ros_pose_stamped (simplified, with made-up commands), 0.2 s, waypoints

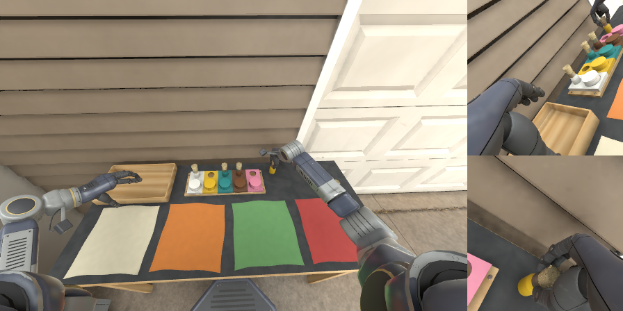R 634 -231 62, 0 0 -100, 100 -9 0, 19, tips 15 29 124, 24 62 125, 6 63 125, -10 41 59, -21 40 54. L 442 386 153, 32 -27 -91, -69 58 -42, 96, tips 15 12 123, 21 -106 124, 4 -106 125, -13 -107 122, -28 -104 102. Base. Camera 114 -2 673, 70 -3 -72, -4 -100 0
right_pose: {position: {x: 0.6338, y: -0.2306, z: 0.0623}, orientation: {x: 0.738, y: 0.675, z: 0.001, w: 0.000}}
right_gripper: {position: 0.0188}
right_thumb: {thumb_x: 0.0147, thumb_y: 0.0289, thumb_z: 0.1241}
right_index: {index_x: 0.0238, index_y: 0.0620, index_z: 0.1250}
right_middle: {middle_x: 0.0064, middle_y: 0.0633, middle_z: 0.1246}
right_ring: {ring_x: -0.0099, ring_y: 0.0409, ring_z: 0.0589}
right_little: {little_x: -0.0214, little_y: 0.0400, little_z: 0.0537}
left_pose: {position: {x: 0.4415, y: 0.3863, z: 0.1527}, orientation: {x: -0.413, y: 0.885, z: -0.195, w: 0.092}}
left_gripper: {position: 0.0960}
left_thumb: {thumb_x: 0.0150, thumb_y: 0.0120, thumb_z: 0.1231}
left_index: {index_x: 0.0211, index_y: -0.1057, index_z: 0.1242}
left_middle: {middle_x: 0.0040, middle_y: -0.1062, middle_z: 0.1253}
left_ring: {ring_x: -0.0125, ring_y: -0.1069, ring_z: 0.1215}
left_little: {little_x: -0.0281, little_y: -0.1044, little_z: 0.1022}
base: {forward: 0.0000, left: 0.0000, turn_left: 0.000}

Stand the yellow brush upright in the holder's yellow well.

right_pose: {position: {x: 0.6337, y: -0.2305, z: 0.0624}, orientation: {x: 0.738, y: 0.675, z: 0.001, w: 0.000}}
right_gripper: {position: 0.0041}
right_thumb: {thumb_x: 0.0159, thumb_y: 0.0430, thumb_z: 0.1207}
right_index: {index_x: 0.0229, index_y: 0.0545, index_z: 0.1224}
right_middle: {middle_x: 0.0062, middle_y: 0.0570, middle_z: 0.1220}
right_ring: {ring_x: -0.0100, ring_y: 0.0414, ring_z: 0.0566}
right_little: {little_x: -0.0216, little_y: 0.0417, little_z: 0.0505}
left_pose: {position: {x: 0.4414, y: 0.3861, z: 0.1528}, orientation: {x: -0.413, y: 0.885, z: -0.195, w: 0.092}}
base: {forward: -0.0002, left: 0.0001, turn_left: 0.000}
